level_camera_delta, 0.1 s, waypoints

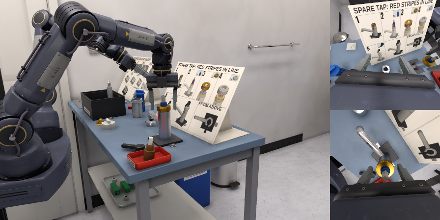R -14 240 943, 0 100 0, 100 0 -7, 72. L -89 148 1155, 76 64 10, 13 0 -99, 83. Base. Camera 377, -1 26 97, 100 4 0

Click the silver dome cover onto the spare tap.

R500480500500499500500 L500520500499500500499 B500500500
